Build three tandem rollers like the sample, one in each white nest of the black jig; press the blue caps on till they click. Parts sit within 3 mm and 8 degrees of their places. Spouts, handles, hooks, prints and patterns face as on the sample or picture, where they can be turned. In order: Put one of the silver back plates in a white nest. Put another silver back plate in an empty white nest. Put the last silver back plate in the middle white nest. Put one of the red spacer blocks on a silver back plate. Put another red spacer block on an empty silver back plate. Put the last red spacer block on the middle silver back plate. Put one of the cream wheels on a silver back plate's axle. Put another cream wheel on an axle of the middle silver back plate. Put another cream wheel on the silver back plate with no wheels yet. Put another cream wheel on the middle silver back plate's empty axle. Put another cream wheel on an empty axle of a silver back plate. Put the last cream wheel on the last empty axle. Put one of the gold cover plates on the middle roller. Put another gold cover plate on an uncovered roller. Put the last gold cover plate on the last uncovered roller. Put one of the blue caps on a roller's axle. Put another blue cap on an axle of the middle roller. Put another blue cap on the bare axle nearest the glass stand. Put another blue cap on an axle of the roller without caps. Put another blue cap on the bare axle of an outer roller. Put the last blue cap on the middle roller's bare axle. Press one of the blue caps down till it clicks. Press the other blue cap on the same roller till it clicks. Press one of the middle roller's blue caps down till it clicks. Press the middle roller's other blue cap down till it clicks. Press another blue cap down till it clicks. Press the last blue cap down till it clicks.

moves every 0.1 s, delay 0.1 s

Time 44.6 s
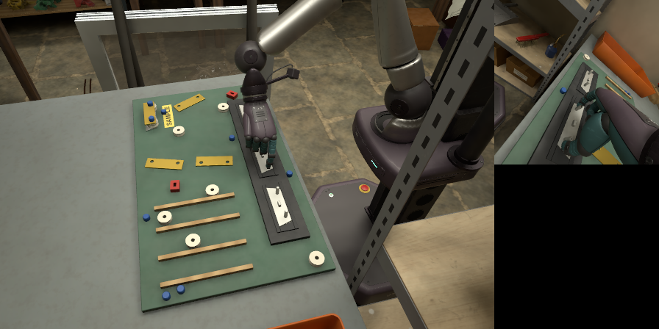C548 R513674413499600500522500402049t515503624i515590625m506545562r490543556l478542551e573579472

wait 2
R501500500t500505500i500496500
R501499501t500501500i500501500
R501497501t500498500i500502500
R502495500t500496500i500504500
R502490500t500494500i500505500m500499503r500499502l500499501
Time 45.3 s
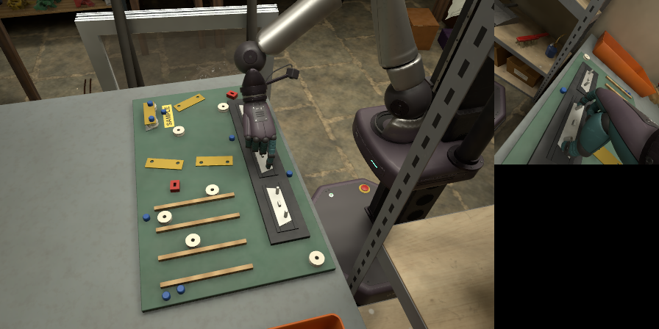C548 R513674413500600500522500402051t515502624i514592625m506545562r490543556l478542551e573579472

R501486500t500496500i501503500m500499506r500496503l500500503
R501483501t500498500r500499505l500499504
R501483501m500500506r500499504
R501487500t500501500m500500505r500502505l501498504
